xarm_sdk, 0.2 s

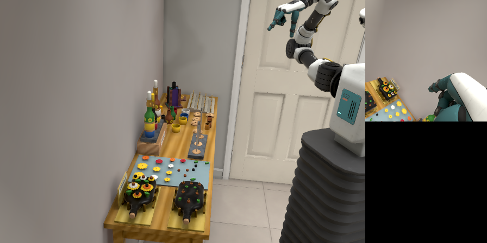R 147 -360 699, 27 0 -96, 96 0 27, 72, tips 15 -12 123, 16 105 124, 6 44 75, -10 40 66, -21 39 59. Base. Camera 1014 840 977, -32 -84 -45, -94 33 4
arm.set_servo_cartesian([147.3, -360.3, 698.7, 164.2, -0.2, 90.0])
arm.set_gripper_position(637)
arm.move_thumb(15.1, -12.3, 123.0)
arm.move_index(15.6, 105.5, 123.8)
arm.move_middle(6.1, 43.8, 74.7)
arm.move_ring(-10.1, 39.8, 66.2)
arm.move_little(-21.1, 38.7, 59.2)
base.move(0.0, 0.0, 0.0)

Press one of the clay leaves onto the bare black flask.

arm.set_servo_cartesian([147.2, -360.9, 697.7, 164.3, -0.1, 90.0])
arm.set_gripper_position(633)
arm.move_thumb(14.9, -12.0, 123.1)
arm.move_index(15.7, 105.6, 124.2)
arm.move_middle(6.0, 44.0, 74.8)
arm.move_ring(-10.2, 40.1, 65.7)
arm.move_little(-20.8, 38.7, 59.3)
base.move(-8.1, -26.5, 4.8)
